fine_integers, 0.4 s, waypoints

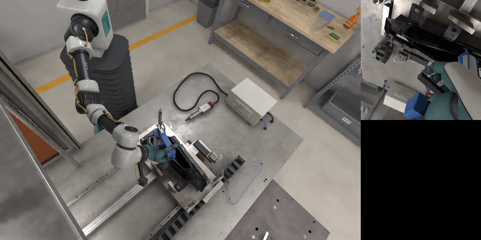R 521 -615 436, 83 56 -4, -4 -2 -100, 71, tips 13 14 127, 25 109 121, 4 91 125, -14 76 125, -27 88 109. Base. Camera 496 -915 1182, 4 51 -86, 99 12 11
52134,-61481,43591,-14671,7881,-7449,7097,1343,1411,12713,2471,10890,12146,443,9127,12459,-1418,7551,12488,-2658,8811,10944,0,0,0

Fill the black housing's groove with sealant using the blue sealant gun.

52234,-61919,43796,-14453,8167,-7516,5813,950,3089,12517,2521,11404,11935,449,9178,12495,-1327,6492,12399,-2330,7903,11153,1,-12,2
